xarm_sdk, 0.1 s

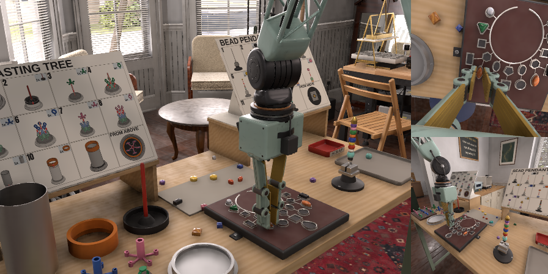R 584 -209 50, 0 0 -100, 0 -100 0, 17. Base. Camera 7 457 559, 72 -60 -34, -65 -76 -2
arm.set_servo_cartesian([583.6, -209.5, 50.5, 179.9, -0.1, -0.3])
arm.set_gripper_position(80)
base.move(0.0, 0.0, 0.0)

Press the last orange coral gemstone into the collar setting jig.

arm.set_servo_cartesian([583.6, -209.5, 56.4, 179.9, -0.1, -0.3])
arm.set_gripper_position(127)
base.move(0.0, 0.1, 0.0)
